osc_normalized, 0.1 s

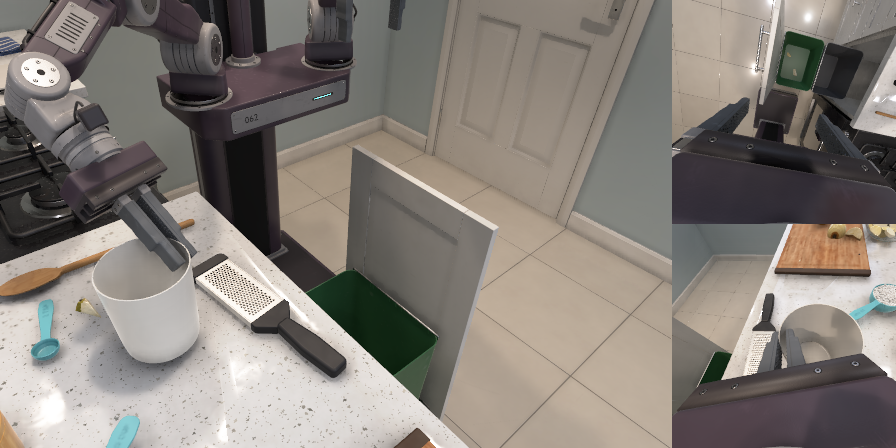R 585 -483 1027, 73 24 -64, 35 -93 6, 10. L 408 -6 1181, 0 0 -100, 0 -100 0, 110. Camera 1060 -640 1442, -60 52 -61, 64 77 3

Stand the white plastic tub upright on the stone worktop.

[0.000, -0.001, -0.009, 0.000, 0.000, 0.000, 1.00, 0.000, 0.000, 0.000, 0.000, 0.000, 0.000, -1.00]
